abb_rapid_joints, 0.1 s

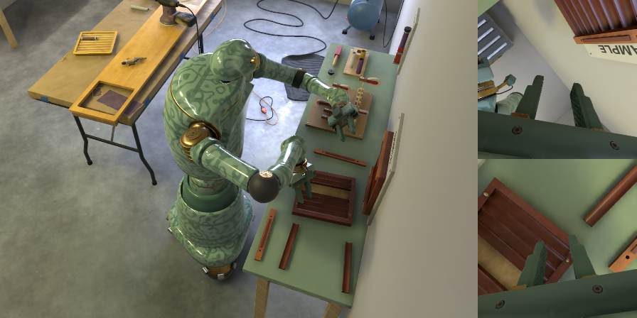R joints 116 31 -114 124 -144 106 95, 471 -170 93, 37 -28 -88, -57 -82 2, 31. L joints 58 38 -44 106 -74 33 73, 560 37 256, 32 -94 6, 61 25 75, 38. Torso joints 257. Camera 534 -1089 1361, -21 61 -76, 94 33 0
T_ROB_R: MoveAbsJ [116.2,31.3,-114.1,124.2,-143.7,106.0,95.2], vmax, fine, tool0;
T_ROB_R: g_MoveTo 30.7;
T_ROB_L: MoveAbsJ [57.7,38.5,-44.1,105.8,-73.6,33.2,73.4], vmax, fine, tool0;
T_ROB_L: g_MoveTo 37.8;
Set_torso [257.3];

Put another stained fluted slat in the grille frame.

T_ROB_R: MoveAbsJ [116.3,31.3,-114.6,123.3,-143.8,110.4,100.2], vmax, fine, tool0;
